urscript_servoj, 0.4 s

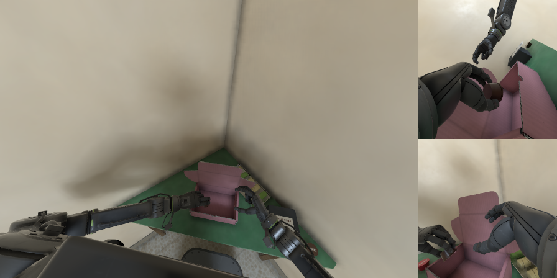R joints -18 39 -31 112 -11 14 80, 350 -61 197, 21 88 -43, 87 4 50, 58, tips 13 4 105, 20 75 105, 5 74 105, -8 34 55, -18 33 50. L joints 7 53 -63 104 2 19 10, 338 76 124, 44 -53 -73, -11 77 -63, 34, tips 13 -14 104, 20 -61 105, 5 -60 105, -9 -34 50, -18 -34 46. Torso joints 881. Base. Camera 129 15 770, 67 13 -73, 19 -98 0
servoj([-0.3208, 0.6758, -0.5443, 1.9564, -0.1924, 0.2520, 1.3884]) # right
rq_move(73) # right
set_thumb([0.013, 0.004, 0.105]) # right
set_index([0.020, 0.075, 0.105]) # right
set_middle([0.005, 0.074, 0.105]) # right
set_ring([-0.008, 0.034, 0.055]) # right
set_little([-0.018, 0.033, 0.050]) # right
servoj([0.1191, 0.9187, -1.0950, 1.8193, 0.0299, 0.3359, 0.1725]) # left
rq_move(147) # left
set_thumb([0.013, -0.014, 0.104]) # left
set_index([0.020, -0.061, 0.105]) # left
set_middle([0.005, -0.060, 0.105]) # left
set_ring([-0.009, -0.034, 0.050]) # left
set_little([-0.018, -0.034, 0.046]) # left
set_torso([0.881])
set_base([0.000, 0.000, 0.0000])

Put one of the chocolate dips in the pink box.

servoj([-0.2167, 0.6314, -0.6771, 1.8329, -0.1122, 0.3527, 1.5167]) # right
rq_move(72) # right
set_thumb([0.012, 0.004, 0.105]) # right
set_index([0.020, 0.074, 0.106]) # right
set_little([-0.017, 0.033, 0.050]) # right
servoj([0.0634, 0.8513, -1.0286, 1.6684, 0.0818, 0.7898, 0.1646]) # left
rq_move(194) # left
set_thumb([0.014, -0.020, 0.103]) # left
set_index([0.020, -0.057, 0.105]) # left
set_middle([0.005, -0.057, 0.104]) # left
set_ring([-0.009, -0.035, 0.050]) # left
set_little([-0.018, -0.034, 0.045]) # left
